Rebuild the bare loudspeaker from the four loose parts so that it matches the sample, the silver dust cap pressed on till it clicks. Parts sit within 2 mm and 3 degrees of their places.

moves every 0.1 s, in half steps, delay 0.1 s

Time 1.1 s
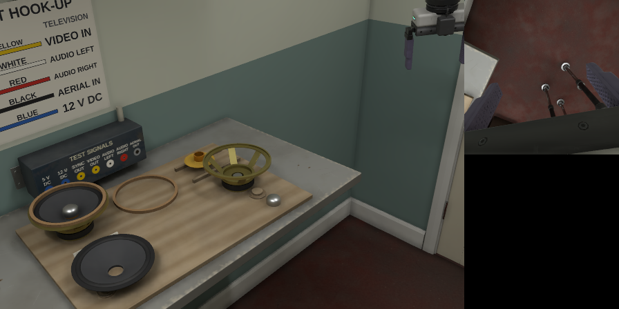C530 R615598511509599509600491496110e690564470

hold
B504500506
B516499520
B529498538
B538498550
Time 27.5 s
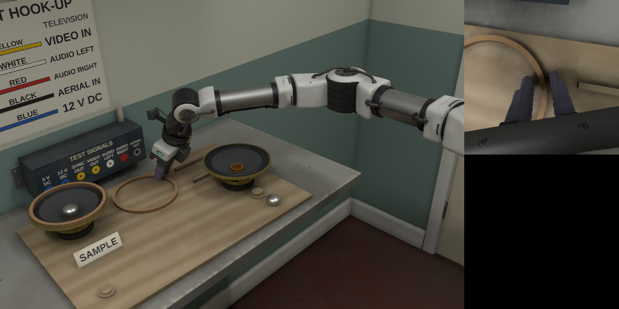C530 R449664506461590519544500590017e562604495

hold
hold
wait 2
R504472502500502500500
R508444501
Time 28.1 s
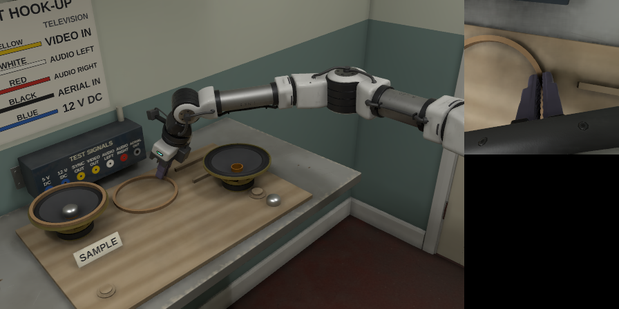C530 R449664506461590519544500590005e562604495

R527422503500506500500
R547418505500508500500
R567424508500508500500
R582438509500508500500
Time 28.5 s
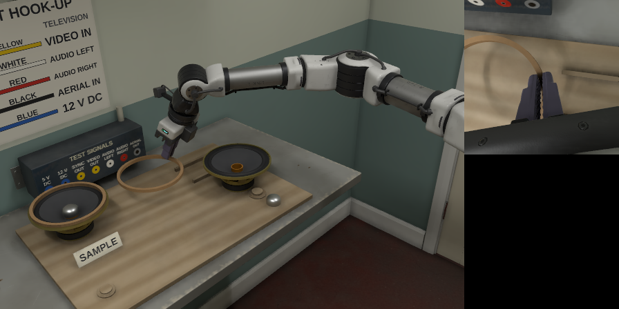C530 R456647507462590521548500588005e567597499

R594454509500510500500
R600466511500510498500
R604476510498510498500
R604484510498510498500
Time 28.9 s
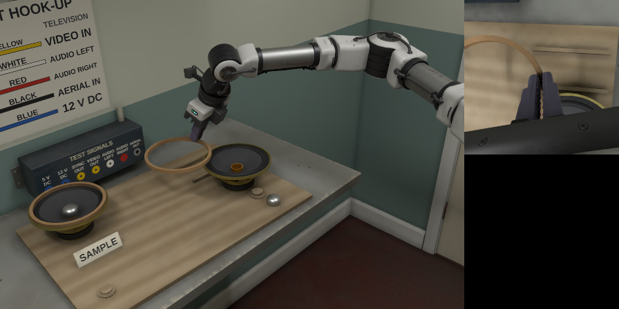C530 R476638509463590524554499584005e585589507

R606494512500510498500
R606500512500510498500
R600508511500510500500e592504514
R589516508498508500500
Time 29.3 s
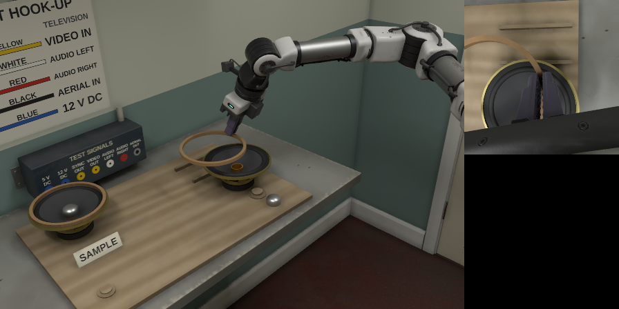C530 R498637511465590527560499580005e605586512

R565526507498506498500
R541530503
R518522500
hold
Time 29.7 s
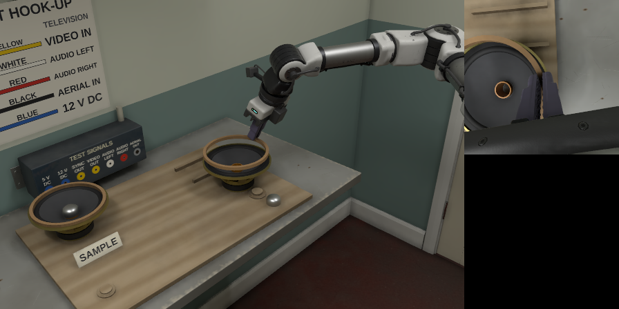C530 R510642512467590527563499578005e618588513

hold
hold
R500502500
R500508500
R500510500
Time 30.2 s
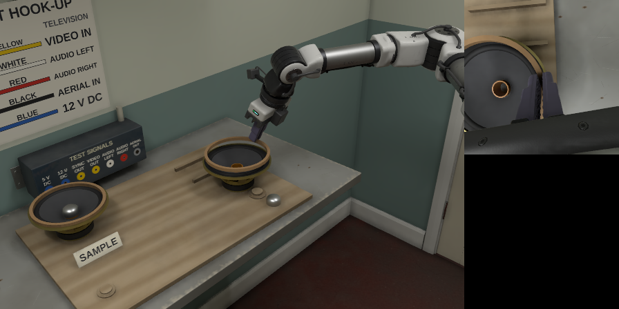C530 R510642512467590527563499578005e619589513

R498510500
R498510500
R500512500
R500510500
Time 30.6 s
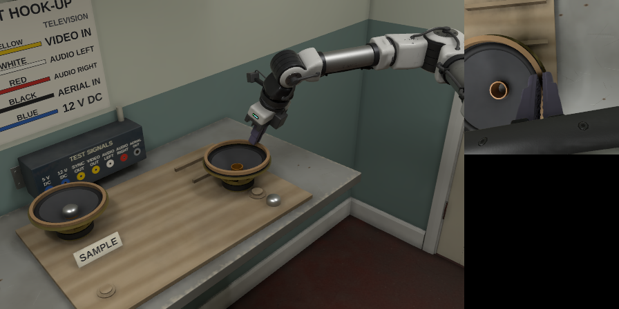C530 R510645512467590527563499578005e619590513

R500510500
R500508500
hold
hold
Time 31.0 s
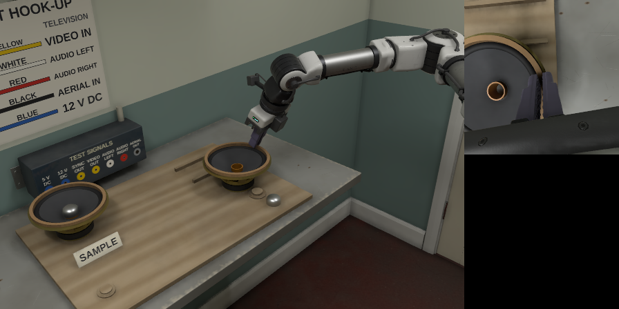C530 R510646512467590527563500578005e619591513

R500502500500500500540
R500502500500500500540
R500502500500500500540
R500502500500500500540
R500500500502500500528
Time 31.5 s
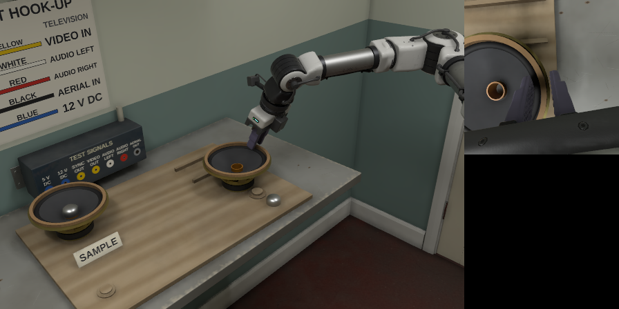C530 R510647512467590527563500578030e619591513

hold
R500498500500500500500
hold
hold
